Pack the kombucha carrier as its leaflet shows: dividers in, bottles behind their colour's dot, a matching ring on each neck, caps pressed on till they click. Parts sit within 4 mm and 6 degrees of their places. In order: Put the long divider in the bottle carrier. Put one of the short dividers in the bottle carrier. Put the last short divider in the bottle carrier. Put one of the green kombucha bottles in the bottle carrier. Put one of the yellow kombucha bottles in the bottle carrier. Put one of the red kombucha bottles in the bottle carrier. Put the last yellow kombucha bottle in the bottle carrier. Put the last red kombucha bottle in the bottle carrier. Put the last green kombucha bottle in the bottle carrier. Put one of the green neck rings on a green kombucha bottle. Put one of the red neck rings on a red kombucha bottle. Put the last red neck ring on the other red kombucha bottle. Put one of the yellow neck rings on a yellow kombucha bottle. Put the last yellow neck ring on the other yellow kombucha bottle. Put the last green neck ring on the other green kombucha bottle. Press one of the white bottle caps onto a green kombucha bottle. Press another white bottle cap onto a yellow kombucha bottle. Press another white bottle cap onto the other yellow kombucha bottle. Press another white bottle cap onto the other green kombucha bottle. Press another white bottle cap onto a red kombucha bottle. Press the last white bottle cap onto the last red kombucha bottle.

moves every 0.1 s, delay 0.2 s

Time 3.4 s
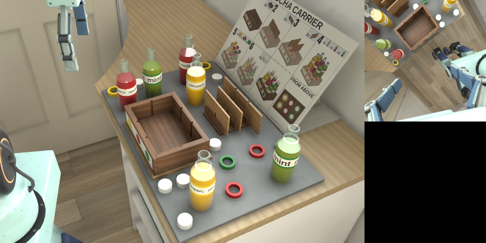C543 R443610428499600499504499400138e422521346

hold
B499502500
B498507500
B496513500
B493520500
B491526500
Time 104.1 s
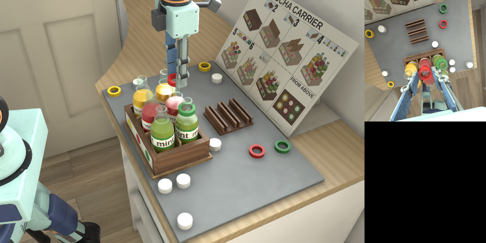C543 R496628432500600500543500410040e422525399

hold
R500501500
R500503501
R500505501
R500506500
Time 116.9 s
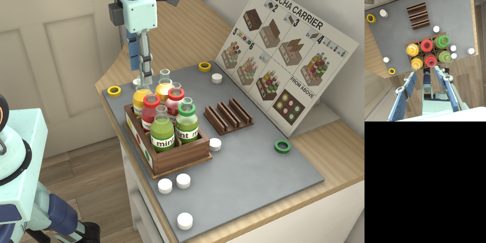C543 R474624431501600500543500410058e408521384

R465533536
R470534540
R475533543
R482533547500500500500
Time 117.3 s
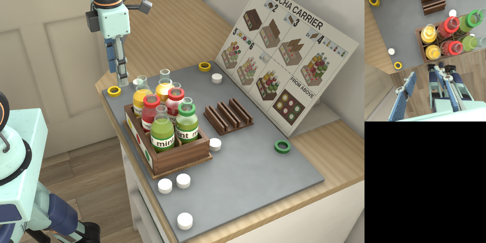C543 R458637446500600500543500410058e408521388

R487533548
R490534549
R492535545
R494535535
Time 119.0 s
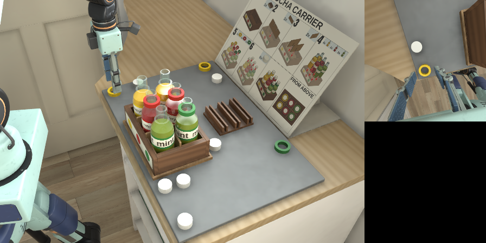C543 R447669480500600500543500410058e419536427

R501512501
R500506500
hold
hold
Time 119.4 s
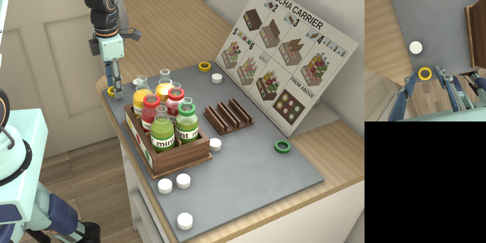C543 R448675481500600500543500410058e420539430

R500500500500501500474
hold
R500501500
hold
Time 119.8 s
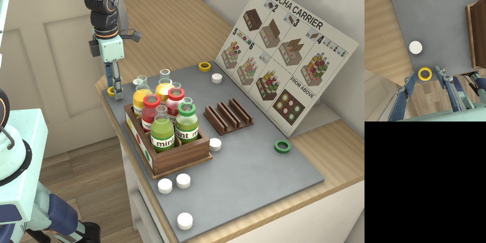C543 R448675481500600500543500410055e420539430

R500501500
hold
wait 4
R500493500
R500482500
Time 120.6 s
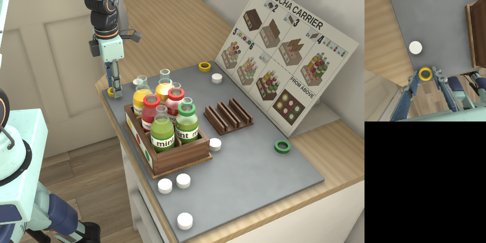C543 R448675481500600500543500410040e420539431

R501465498
R503452495
R508445488
R513445481
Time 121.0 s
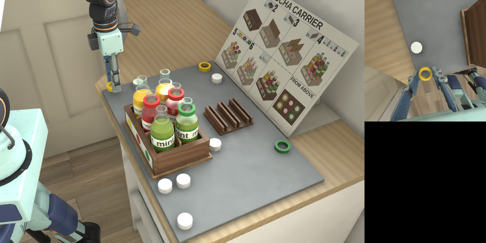C543 R448667481500600500543500410040e418535426

R519450472
R524457464
R527464458
R529469455
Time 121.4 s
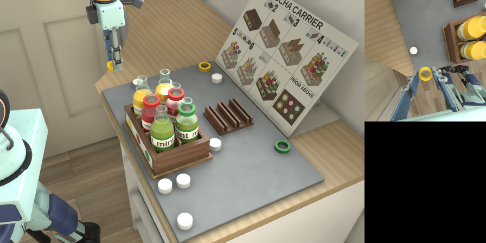C543 R453644473501600501543500410040e415527409

R530473455
R530477455
R527486460
R521496468
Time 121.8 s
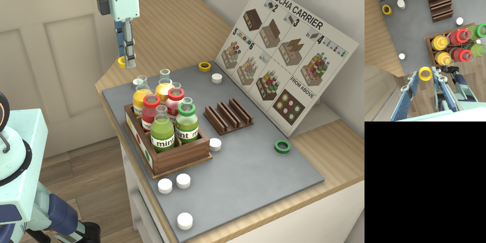C543 R465630454500600501543500410040e412523395

R513505481499499500500
R506510492
hold
R500503500
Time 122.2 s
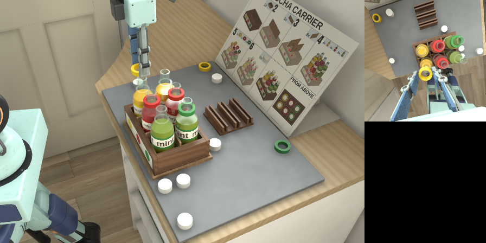C543 R475627440500600500543500410040e412522390

R500500500
hold
hold
R500501500
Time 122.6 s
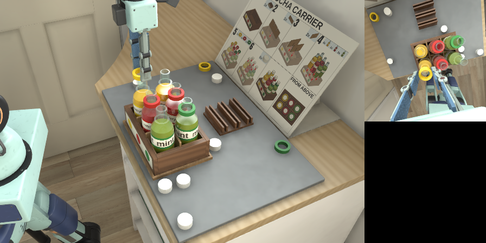C543 R475629440500600500543500410040e412522391

R501503501
R501505502
R501505501
R500505500
R500506500
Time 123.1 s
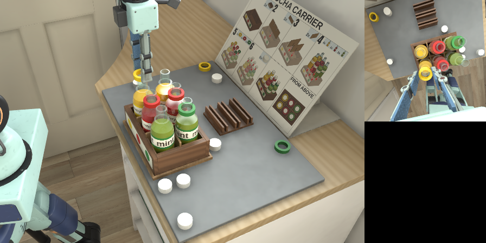C543 R475631440500600500543500410040e413522392

R500506500
R500506500
R500505500
R500505500
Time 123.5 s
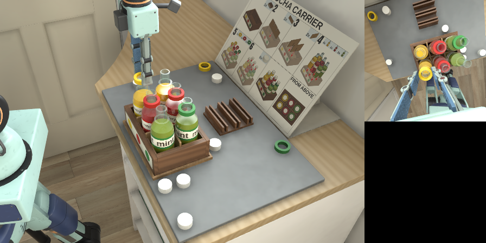C543 R476633440500600500543500410040e414523393

R500506500
R500506500
R500505500
R500505500
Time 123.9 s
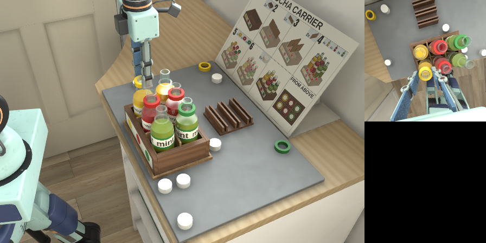C543 R475636440500600500543500410040e414523394

R500506500
R500506500
R500505500
R500504500
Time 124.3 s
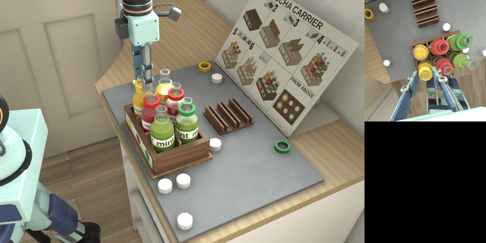C543 R476638440500600500543500410040e415523395

hold
R500501500
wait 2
R500501500500500500515
R500501500500500500509
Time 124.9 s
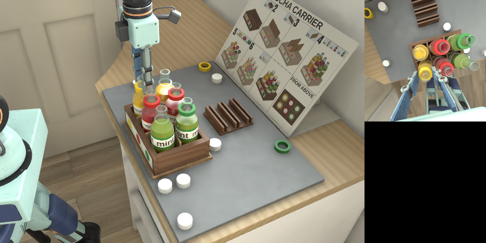C543 R476639440500600500543500410040e416523395

hold
hold
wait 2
R500492500
R500482500
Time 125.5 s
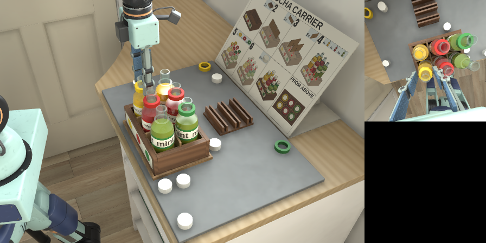C543 R475640440500600500543500410049e416523395

R502470503
R505463509501500499509
R513471522
R520485534500500499500
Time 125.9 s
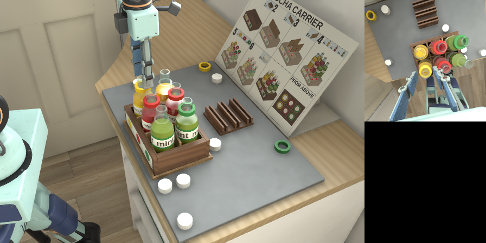C543 R476632441500600500543500410049e414523393

R527503545500500499500e522511537
R529516549501501498500e525515543
R529524549502500497500
R529526548502500497500
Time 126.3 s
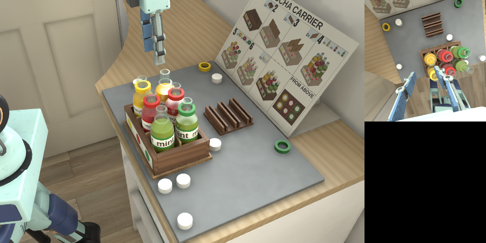C543 R483625454502600501543500410058e418525401

R530527548502500497500
R530527549502500496500
R529527548503500496500
R529526548503500496500
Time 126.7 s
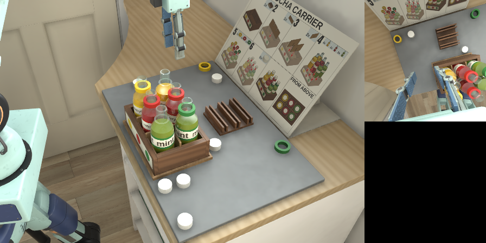C543 R496635475505600502543499410058e430535419

R529527547
R528529547502500497500
R527533544502500497500
R524536540502500497500
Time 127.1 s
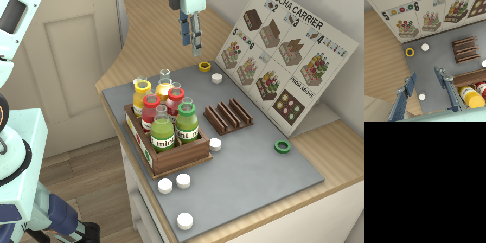C543 R508646495509600504543499410058e441551435

R519537530502500497500
R512534520
R506525509502500498500
R503517503
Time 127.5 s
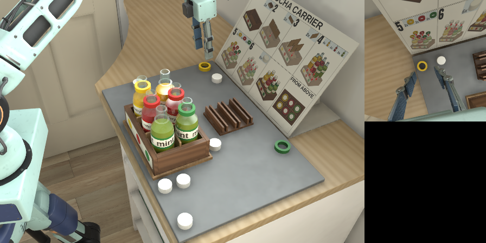C543 R517661512512599504543499410058e450573446

R501508501
hold
hold
hold
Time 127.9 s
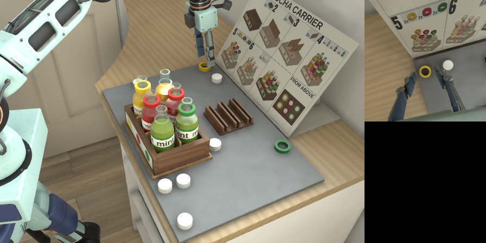C543 R519668514513599506543500410058e451579448

hold
R501507500
R501513500
R501515501
